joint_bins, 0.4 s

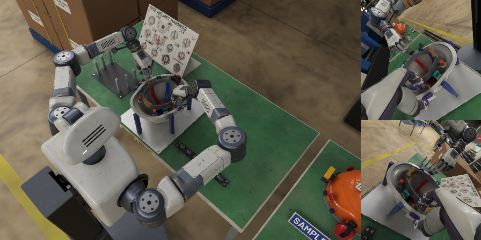R joints 91 11 -102 75 114 -47 -34, 552 109 979, 0 0 -100, 3 100 0, 27, tips 15 26 124, 24 68 126, 6 68 126, -10 41 66, -21 39 60. L joints 77 58 -77 67 120 -85 -86, 563 374 980, 0 0 -100, 3 100 0, 28, tips 15 -26 124, 24 -69 126, 6 -68 125, -10 -40 66, -21 -39 59. Torso joints 727. Base. Camera -74 -484 2113, 41 39 -83, 69 -73 0

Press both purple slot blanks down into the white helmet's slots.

143 162 129 157 132 121 133 119 128 127 128 128 129 128 128 129 128 128 128 128 128 128 128 145 145 125 114 134 107 121 117 128 129 128 128 127 128 128 127 128 128 128 128 128 128 128 128 128 128 128
